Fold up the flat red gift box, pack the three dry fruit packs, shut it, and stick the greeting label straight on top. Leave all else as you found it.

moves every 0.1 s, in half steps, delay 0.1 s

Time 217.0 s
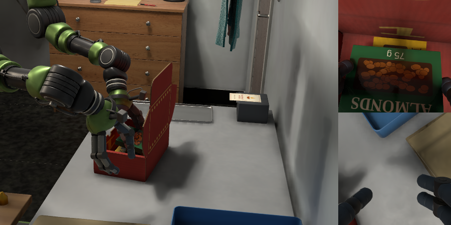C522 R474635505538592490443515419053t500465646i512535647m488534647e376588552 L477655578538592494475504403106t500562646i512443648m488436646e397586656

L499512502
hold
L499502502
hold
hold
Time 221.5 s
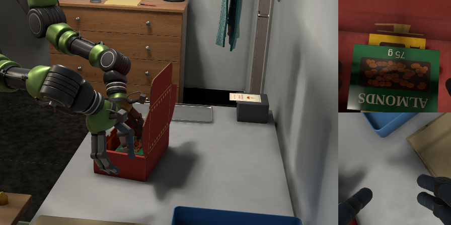C522 R474635505538592490443515419053t500465646i512535647m488534647e376588552 L477656578537593493474503404123t500571646i512431647m488430646e397586656

R499454502e503458499 L499454502e503458499
R497438503e501450498 L499440502e500450500
R497434503e501448498 L497436503e500448500
R497440503e503448499 L497440503e500448500
R497446501e503448499 L497446501e503448499
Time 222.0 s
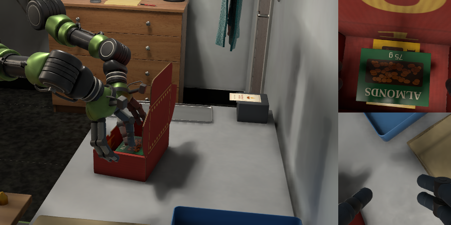C522 R474625505538592490443515419053t500465646i512535647m488534647e376580552 L477646578537592493474503404123t500571646i512431647m488430646e397578656

R499448502e503448499 L499448502e503448499
R499454502e503448499 L499454502e503448497
R499468502e503456499 L499468502e503456497
hold
hold
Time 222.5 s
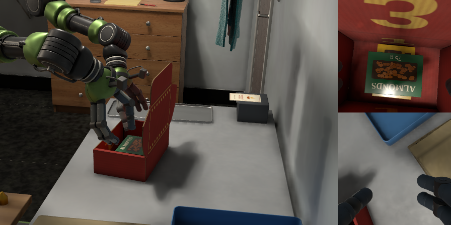C522 R474615505538592490443515419053t500465646i512535647m488534647e376569552 L477636578537593493474503404123t500571646i512431647m488430646e397567656

hold
hold
R499498504 L499498504i500501500m500501500
R498496512496494499500 L501490509501504498500t500491500i500510500m500510500
R496492524492486497500 L503482516501510496500t500488500i500512500m500513500
R495488539489474496500 L507470528502518494500t500489500i500512500m500512500
